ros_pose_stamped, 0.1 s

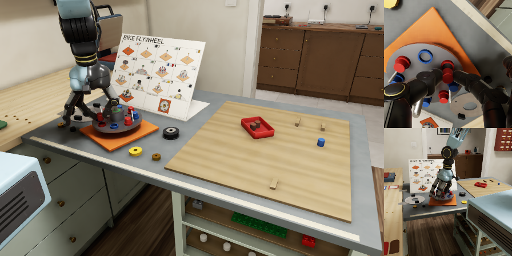R 620 105 97, 15 7 -99, -40 92 1, 14, tips 0 -20 175, 30 95 176, 0 17 178, -30 95 176. Camera -69 -413 474, 84 25 -48, 28 -96 -2
pose: {position: {x: 0.6200, y: 0.1054, z: 0.0968}, orientation: {x: -0.203, y: 0.976, z: 0.022, w: 0.079}}
gripper: {position: 0.0137}
thumb: {thumb_x: 0.0000, thumb_y: -0.0200, thumb_z: 0.1755}
index: {index_x: 0.0303, index_y: 0.0952, index_z: 0.1759}
middle: {middle_x: 0.0000, middle_y: 0.0170, middle_z: 0.1778}
ring: {ring_x: -0.0303, ring_y: 0.0953, ring_z: 0.1764}

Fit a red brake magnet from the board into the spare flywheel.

pose: {position: {x: 0.6203, y: 0.1056, z: 0.0857}, orientation: {x: -0.202, y: 0.975, z: 0.023, w: 0.083}}
gripper: {position: 0.0000}
thumb: {thumb_x: 0.0000, thumb_y: -0.0064, thumb_z: 0.1705}
index: {index_x: 0.0303, index_y: 0.0949, index_z: 0.1760}
middle: {middle_x: 0.0000, middle_y: -0.0041, middle_z: 0.1688}
ring: {ring_x: -0.0303, ring_y: 0.0952, ring_z: 0.1765}
